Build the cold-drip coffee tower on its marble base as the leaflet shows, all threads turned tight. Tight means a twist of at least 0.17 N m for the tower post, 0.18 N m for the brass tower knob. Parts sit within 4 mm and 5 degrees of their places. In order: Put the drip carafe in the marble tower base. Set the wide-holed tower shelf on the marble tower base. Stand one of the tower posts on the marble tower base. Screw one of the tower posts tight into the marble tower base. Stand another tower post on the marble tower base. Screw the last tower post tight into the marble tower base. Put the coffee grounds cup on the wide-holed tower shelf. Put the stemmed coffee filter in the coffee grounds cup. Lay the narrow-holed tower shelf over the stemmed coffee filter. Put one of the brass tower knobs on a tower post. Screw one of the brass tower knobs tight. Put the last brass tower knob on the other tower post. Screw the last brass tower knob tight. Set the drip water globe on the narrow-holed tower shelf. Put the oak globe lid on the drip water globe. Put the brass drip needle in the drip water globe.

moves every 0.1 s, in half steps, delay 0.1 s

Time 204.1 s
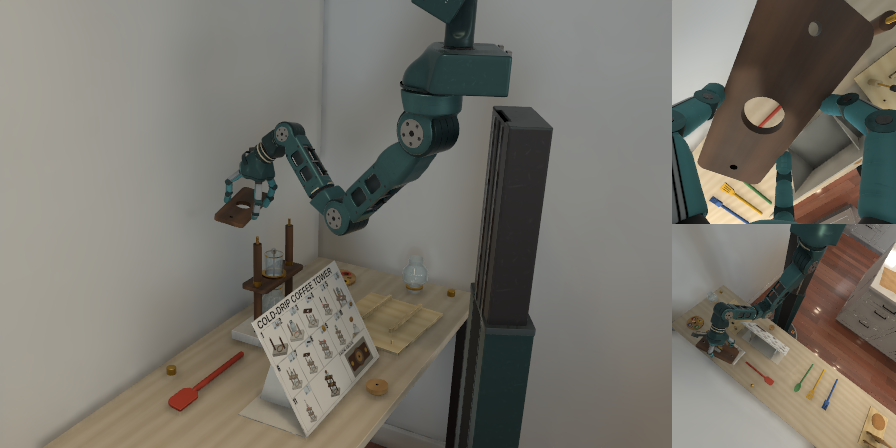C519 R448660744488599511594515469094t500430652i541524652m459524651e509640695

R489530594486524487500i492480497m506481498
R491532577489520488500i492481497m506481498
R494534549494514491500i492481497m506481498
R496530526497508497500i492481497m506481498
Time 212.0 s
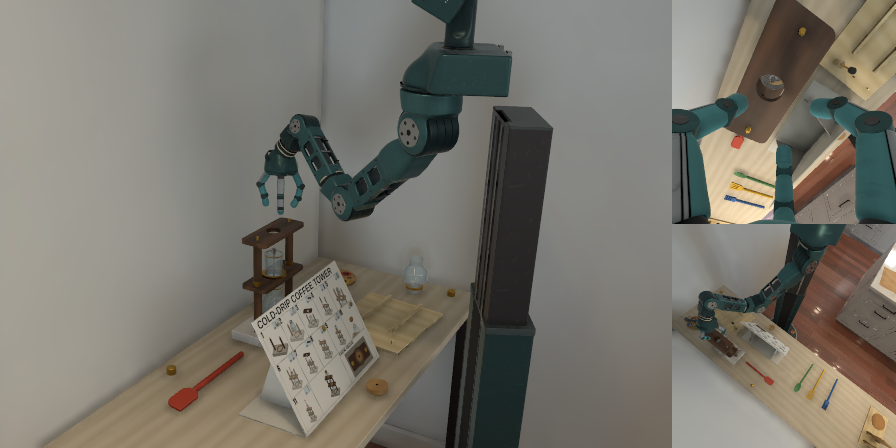C519 R468663754500600500588500453060t500455652i530518652m470517652e516641700

Rt500512500i496498500m504498500
R498502501t500501500
Rt500505499i489494497m511494497
Rt500503500i499500500m501500500
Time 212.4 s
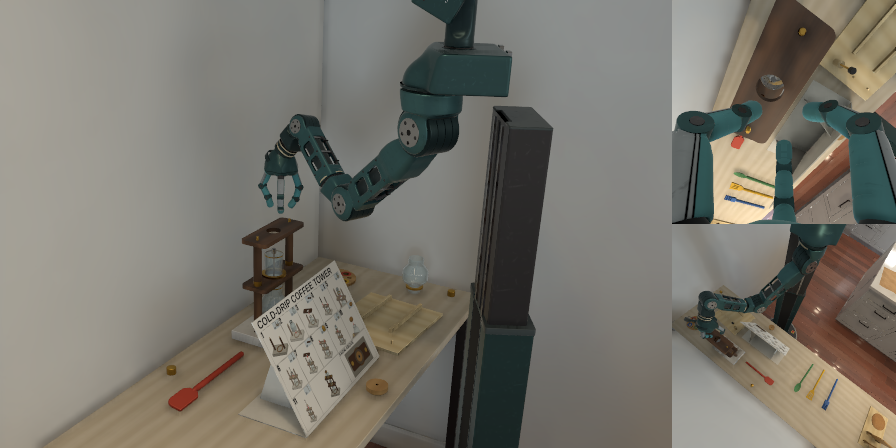C519 R468663754500600500588500453046t500465652i525515652m475515652e516641700

hold
Rt500501500i502501500m499501500
Rt500502500i502501500m498501500 B497500503
B490500512
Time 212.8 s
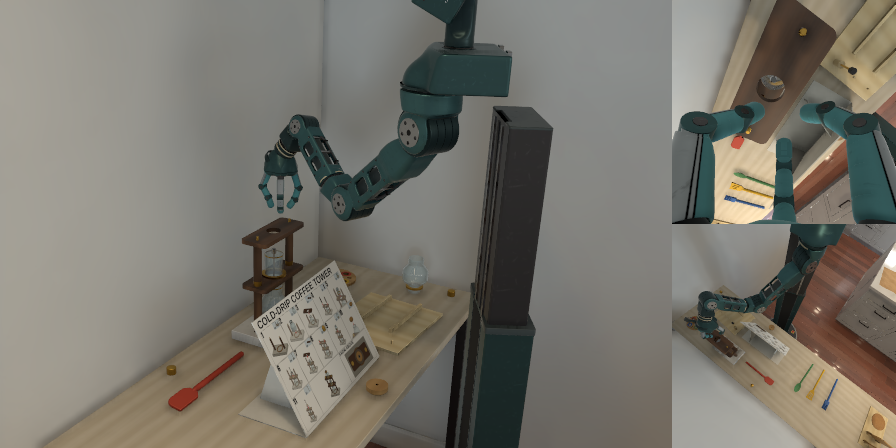C519 R468663754500600500588500453041t500469652i524514652m476514652e516641700

Ri502501501m498501501 B480500524
B469499537
R507494496 B460498549
B451497559
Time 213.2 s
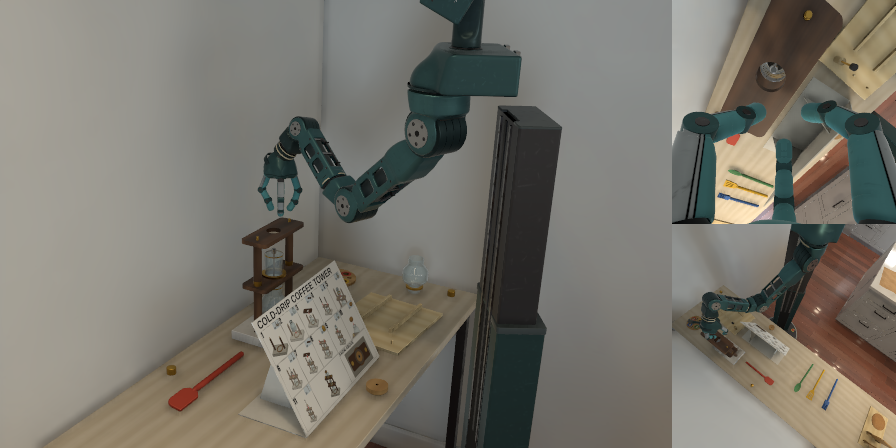C519 R468664746500600500592500460042t500471652i525515653m475515652e523641694

B444497566
R502500500 B439496571
B435495578
B432495581
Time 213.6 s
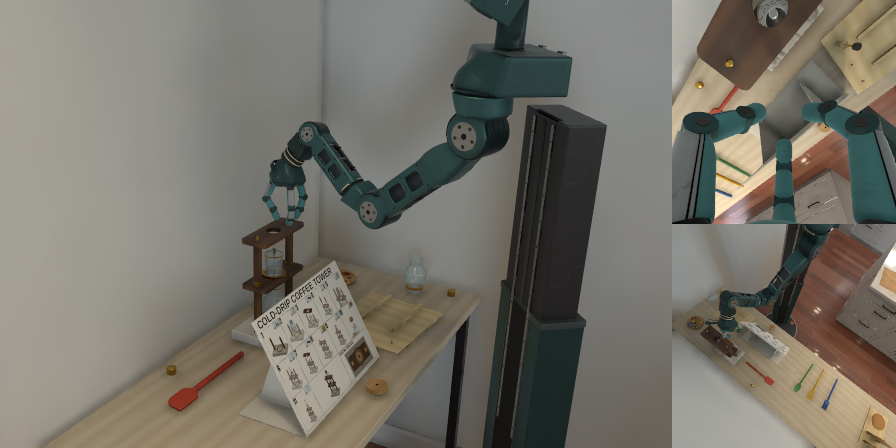C519 R475663724500600500598500479042t500471652i525515653m474515653e539641685

B431495580
B431495580
B433495579
B437495574
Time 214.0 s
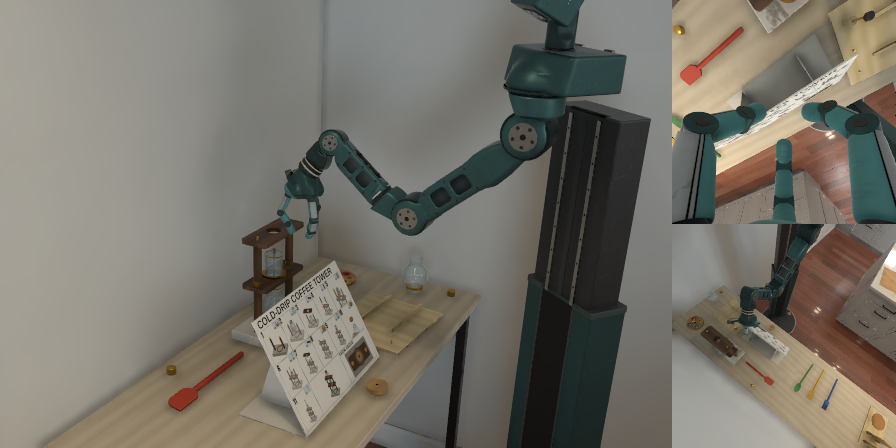C519 R489663702500600500600500502042t500471652i525515653m474515653e560641679

B442496567
B449496558
R496502500 B457497549
R496502500 B467498539
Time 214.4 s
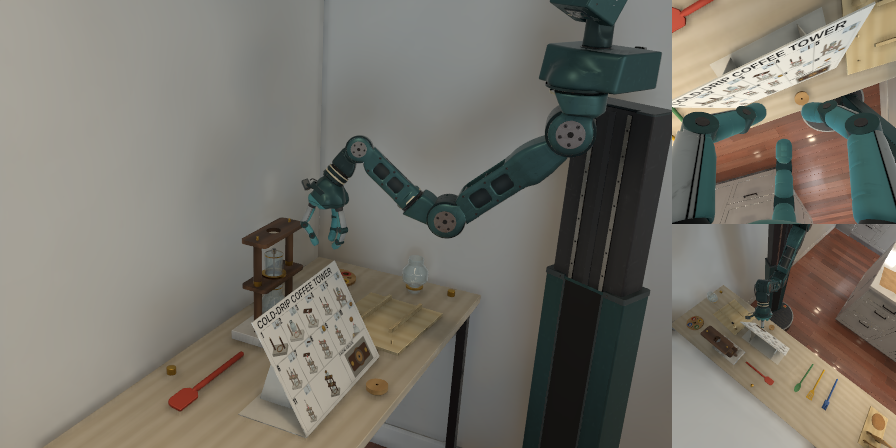C519 R504663687500600500598500521042t500471652i525515653m474515653e577641677

B477498525
B487499514
R496502500 B496499505
R496502500 B505499502
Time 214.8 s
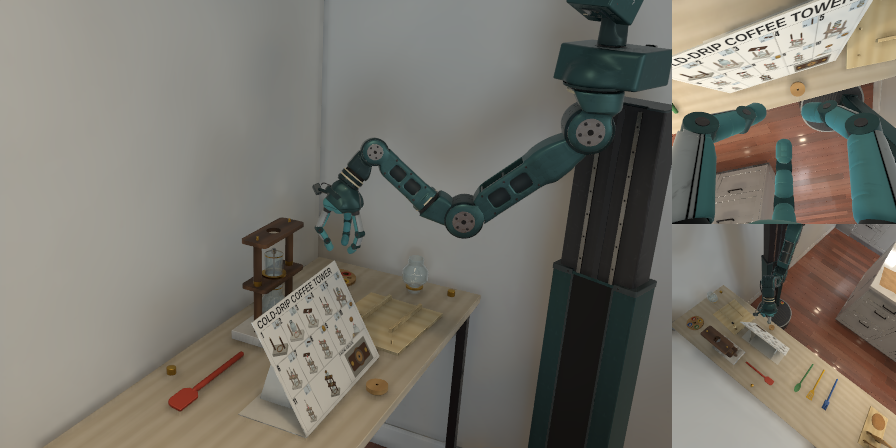C519 R510663683500600500596500527042t500471652i525515653m474515653e582641678

B513499503
B521499506
B528499509
B534500512
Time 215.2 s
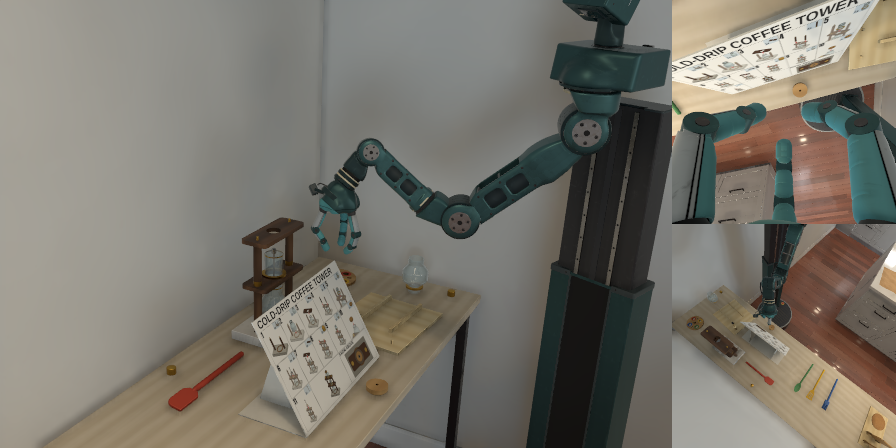C519 R505663680500600500596500527042t500471652i525515653m474515653e576641673

B541500513
B547500512
B553500512
B557501514
